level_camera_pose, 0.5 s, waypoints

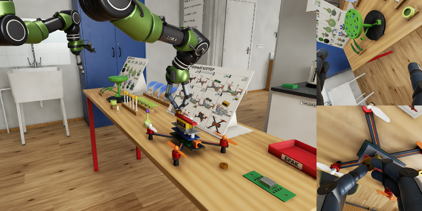R 76 223 780, 6 100 -3, 88 -7 -47, 5, tips 0 -12 145, 12 10 147, -12 10 147. L -390 83 1200, 21 70 68, -21 72 -67, 126, tips 0 75 145, 12 -74 147, -12 -74 147. Base. Camera 1148, 0 27 96, 100 1 0
R519556445506600497588493453005t500500500i500500500m500500500 L403521550521570568479572433126t500500500i500500500m500500500 B500500500

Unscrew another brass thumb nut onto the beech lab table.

R519556445499600497472497404004
